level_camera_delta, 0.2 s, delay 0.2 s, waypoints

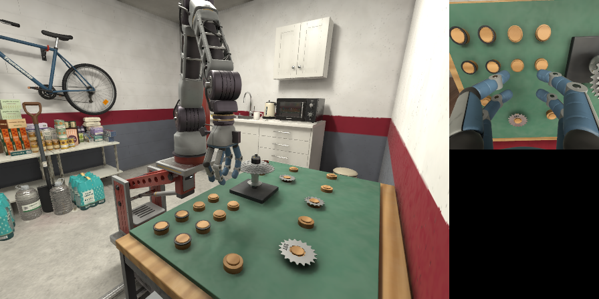R -1 216 554, 1 100 0, 61 -1 79, 42, tips 18 -30 147, 18 28 147, -18 28 147, -18 -28 147. Camera 359, 0 24 97, 100 -1 0

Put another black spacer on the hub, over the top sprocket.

R456548438499500500497t500502500i500499500m500500500r500501500
